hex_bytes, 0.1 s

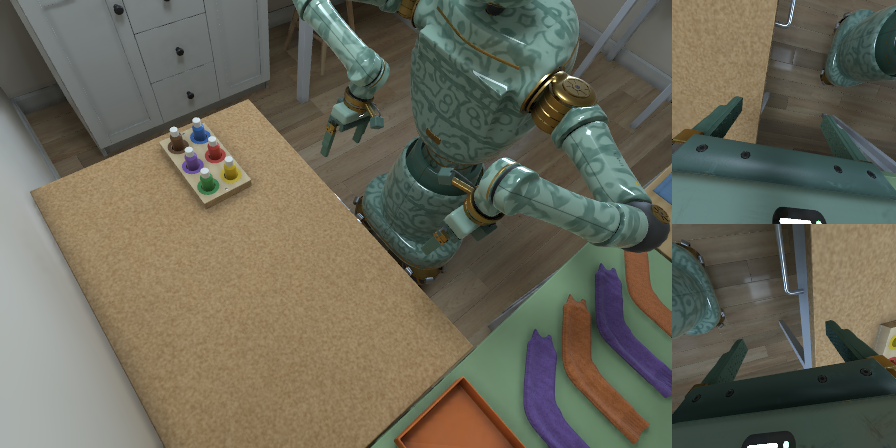R 101 787 725, -17 97 -16, -72 -23 -66, 110. L 307 701 422, -12 98 14, 79 1 61, 110. Base. Camera 1636, 9 85 52, 99 -11 0

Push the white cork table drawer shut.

72E7ED77E86E8097D0000800800800800800800011800800800
